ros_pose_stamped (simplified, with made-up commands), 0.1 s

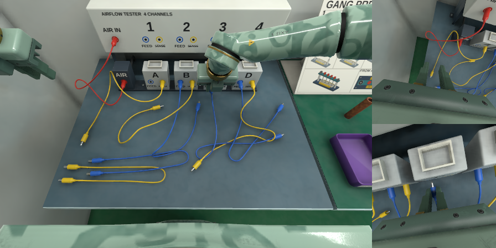R 568 -86 57, 34 1 -94, 1 -100 -1, 12. L 468 338 213, 34 0 -94, -1 -100 0, 26. Base. Head 0 59. Camera 155 0 507, 51 0 -86, 0 -100 0
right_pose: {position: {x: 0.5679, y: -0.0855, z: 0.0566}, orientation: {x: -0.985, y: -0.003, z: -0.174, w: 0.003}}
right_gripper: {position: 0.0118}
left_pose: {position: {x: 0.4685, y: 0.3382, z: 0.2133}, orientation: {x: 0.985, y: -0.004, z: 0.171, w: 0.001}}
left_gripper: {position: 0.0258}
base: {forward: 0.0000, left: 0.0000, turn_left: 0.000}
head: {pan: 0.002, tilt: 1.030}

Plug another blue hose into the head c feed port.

right_pose: {position: {x: 0.5764, y: -0.0854, z: 0.0570}, orientation: {x: -0.985, y: -0.001, z: -0.174, w: 0.003}}
right_gripper: {position: 0.0000}
left_pose: {position: {x: 0.4682, y: 0.3379, z: 0.2134}, orientation: {x: 0.985, y: -0.004, z: 0.171, w: 0.001}}
base: {forward: 0.0002, left: 0.0000, turn_left: 0.000}
